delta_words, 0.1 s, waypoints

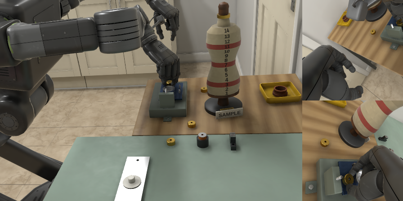R 11 460 957, 0 100 0, 76 0 -65, 6, tips 9 32 124, 15 62 125, 6 44 67, -10 40 59, -21 40 53. L 20 379 1169, 0 100 0, -80 0 60, 18, tips 15 -24 125, 16 -70 126, 6 -44 74, -10 -41 66, -22 -39 60. Base. Camera 518, -5 48 88, 99 10 0

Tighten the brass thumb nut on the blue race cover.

R away 2 cw 16 open 2t500499500i500502500m500500502r500500502l500500501 L right 0 tipaway 0 open 1t500500500i500500500m500500500r500500500l500500500 B500500501
